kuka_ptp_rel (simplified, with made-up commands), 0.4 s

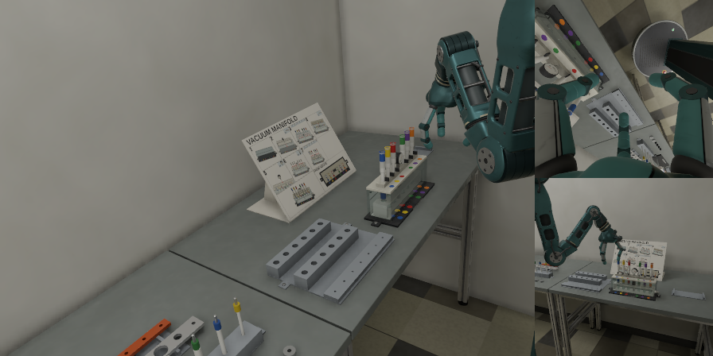R joints 15 -1 141 -11 -102 -169, 355 -95 269, 0 0 -100, -85 53 0, 83, tips 0 -50 152, 43 25 152, -43 25 153. Torso joints 828. Base. Camera -405 653 674, 86 -29 -41, -38 -91 -15

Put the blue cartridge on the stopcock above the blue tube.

END
